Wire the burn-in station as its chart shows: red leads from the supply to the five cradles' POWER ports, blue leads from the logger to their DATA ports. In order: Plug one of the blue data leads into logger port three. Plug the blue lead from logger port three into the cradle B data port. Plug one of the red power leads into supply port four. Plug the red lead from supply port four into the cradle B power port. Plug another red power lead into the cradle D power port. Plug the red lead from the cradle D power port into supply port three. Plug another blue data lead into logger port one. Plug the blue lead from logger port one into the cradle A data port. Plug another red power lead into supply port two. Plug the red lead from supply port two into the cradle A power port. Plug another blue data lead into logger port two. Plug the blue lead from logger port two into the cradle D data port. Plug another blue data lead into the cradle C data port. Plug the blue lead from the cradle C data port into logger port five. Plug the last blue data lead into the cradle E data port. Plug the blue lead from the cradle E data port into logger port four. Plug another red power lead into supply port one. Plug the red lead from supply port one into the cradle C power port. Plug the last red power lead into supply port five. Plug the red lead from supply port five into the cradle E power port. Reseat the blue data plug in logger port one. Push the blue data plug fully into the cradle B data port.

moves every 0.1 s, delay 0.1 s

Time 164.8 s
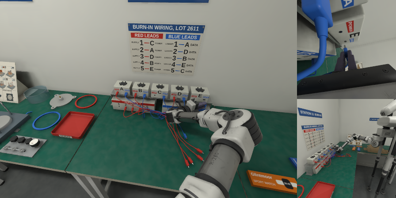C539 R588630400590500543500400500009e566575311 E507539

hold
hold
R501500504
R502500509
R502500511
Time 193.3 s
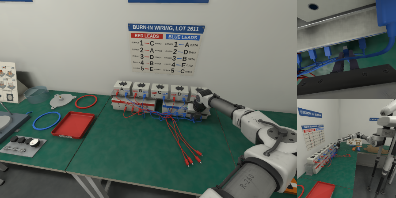C539 R574656395504596529599500485016e580572293 E507539

R499506501
R499512502
R500515502
R500513502e498505503
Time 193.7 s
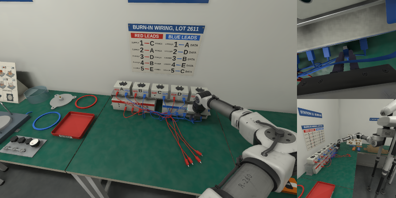C539 R573659396504596529599500485016e580574293 E507539

R499508501
hold
hold
hold
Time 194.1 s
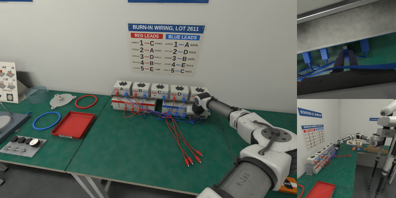C539 R574661396505596529599500485016e580575294 E507539

R498505499500500501509
R498506499
R498507499
R498509500
R499507499499500500509
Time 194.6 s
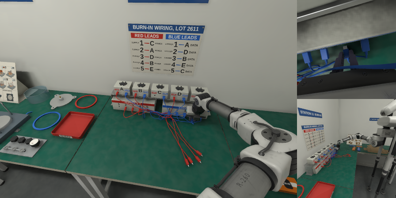C539 R574661396505595529599500485017e580575294 E507539

hold
hold
hold
hold
R501501500499500500490
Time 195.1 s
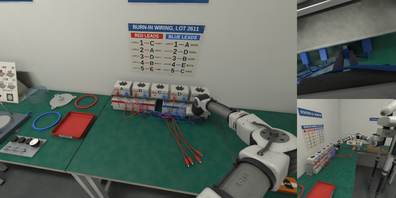C539 R573663396505596529599500485017e580576295 E507539

R501500500500500500500
R500493499504500499500
R500486498508500499500
R500482499509500499500
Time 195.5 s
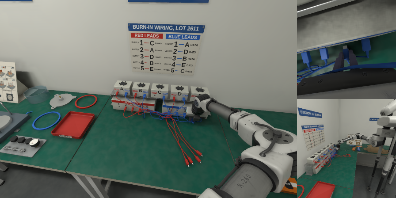C539 R573661396505595532599500485016e580575293 E507539

R501485499508500499500e507488485
R500491500505500499500e503489492
R500497500502500500500e501495497
Re500500500
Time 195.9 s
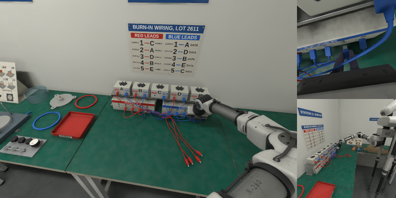C539 R573656395506591541599500485016e583571288 E507539

R500500500
R500500500
R501499504501500499500
R503499508502500499500
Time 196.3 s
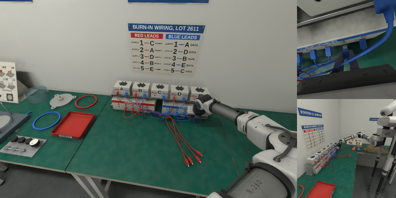C539 R573656396506591541599500485016e583571288 E507539

R503500510
R502501510501500500500
R501501511
R502502511
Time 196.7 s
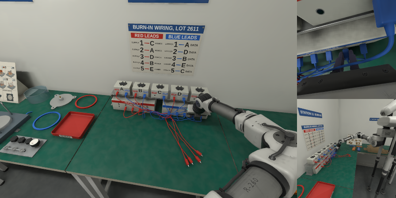C539 R574656399507590543599500485016e582572290 E507539

R502502509
hold
hold
R502502509
R502502510
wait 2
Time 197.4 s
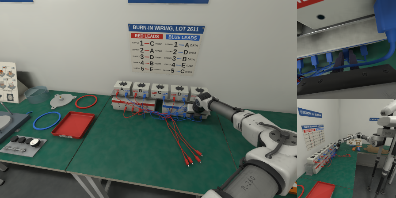C539 R574656401507591541599500485016e582573292 E507539

R501501504
R500501499
R500500498
hold
hold
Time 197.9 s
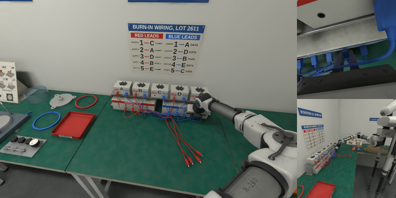C539 R574656400507590543599499485016e582573290 E507539

R499500499500500500510
R500500498500500500504
R499499497
R499490490e503489493
R498479482e506479484
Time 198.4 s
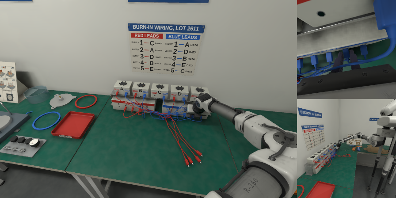C539 R574655399507590543599500485026e582573290 E507539

R497468474500499500500e508472476
R494464468500496501500
R492467463500484500500
R491474460501471500500
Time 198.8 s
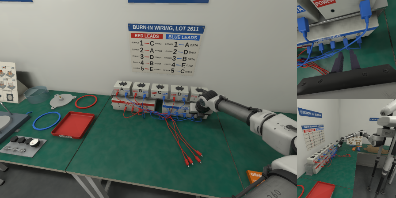C539 R573644389506590544599500487020e586563280 E507539

R490483463501463500500e514509457
R490491467501460501500e512521464
R490497471501458501500e509527475
R491499473501458501500
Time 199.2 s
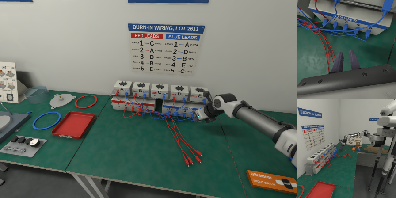C539 R568636372482589541591500541020e591565262 E507539

R491501475501459501500
R491502476501460501500e502525499
R491503476501460501500e501519504
R491504476501459502500e500514508
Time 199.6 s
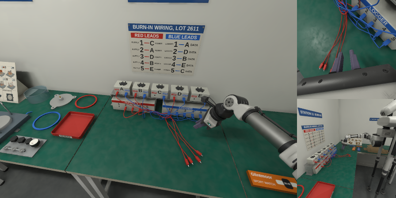C539 R564636362460588525553500585020e593576257 E507539

R491505476501459502500e498512514
R492505477500460501500e497510517
R492503477500460501500e497504518
R492503476500460501500e496501518
